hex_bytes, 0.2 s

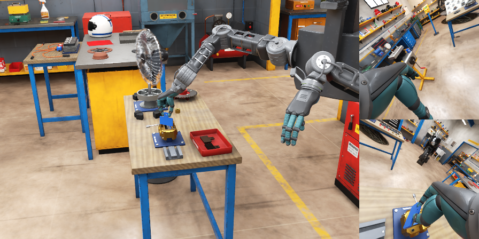R -78 681 1686, 0 100 0, -87 0 49, 9, tips 15 30 124, 16 64 125, 6 46 62, -11 43 56. L 341 503 1063, 0 100 0, 65 0 76, 96, tips 15 12 123, 21 -106 124, 4 -106 125, -13 -107 122. Camera 850, -1 39 92, 100 2 0

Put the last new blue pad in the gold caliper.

79F84F80480E7F09D2FFF800800800800800800800800800800800800800800800800800800000800800800800800800800800800800800800
